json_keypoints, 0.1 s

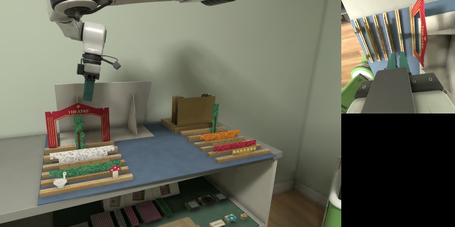R 761 139 244, 8 15 -99, 89 -45 0, 12. Base. Camera -15 637 427, 59 -76 -26, -78 -62 3
{"arm": {"points": [751.1, 120.8, 362.6, 746.4, 146.2, 244.3, 774.8, 131.8, 244.4]}, "base": [0.0, 0.0, 0.000]}

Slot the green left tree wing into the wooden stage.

{"arm": {"points": [751.8, 154.2, 350.1, 747.1, 179.9, 231.9, 775.5, 165.5, 232.0]}, "base": [-0.1, 0.1, 0.000]}
